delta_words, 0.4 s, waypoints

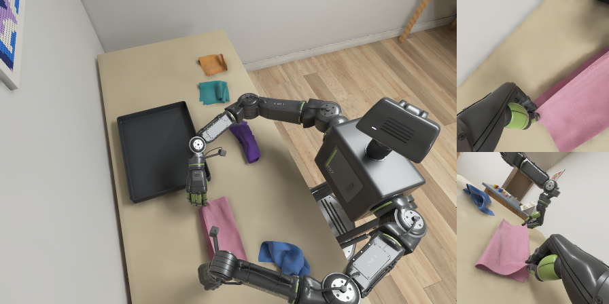R -92 1010 388, 3 87 -48, 8 -49 -87, 0, tips 13 40 125, 22 49 125, 4 47 126, -13 47 122, -27 49 110. L -25 1009 150, 41 90 14, 88 -43 18, 0, tips 15 -39 125, 20 -51 126, 3 -47 125, -13 -47 122, -28 -49 109. Base. Camera 1835, 0 85 52, 100 0 0

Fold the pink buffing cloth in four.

R left 2 down 3 tipaway 0 open 1t503520492i498489496m501495497r500500500l500500500 L left 1 down 6 near 1 tipaway 0t503480492i499512496m501505497l500500500 B500500500
